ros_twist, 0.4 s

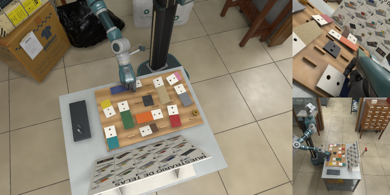R 238 -439 14, 13 -4 -99, 96 -26 13, 28, tips 16 17 107, 17 76 107, 6 44 71, -10 40 63, -21 39 56. Base. Camera 694 -665 946, -35 25 -90, 53 85 3

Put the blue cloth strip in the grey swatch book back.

twist: {linear: {x: -0.001, y: 0.002, z: 0.058}, angular: {x: 0.00, y: 0.00, z: 0.00}}
gripper: {position: 0.013}
thumb: {thumb_x: 0.000, thumb_y: 0.000, thumb_z: 0.000}
index: {index_x: 0.000, index_y: 0.000, index_z: 0.000}
middle: {middle_x: 0.000, middle_y: 0.000, middle_z: -0.007}
ring: {ring_x: 0.000, ring_y: 0.000, ring_z: -0.007}
little: {little_x: -0.001, little_y: 0.000, little_z: -0.004}
cmd_vel: {linear: {x: 0.000, y: 0.000}, angular: {z: 0.000}}
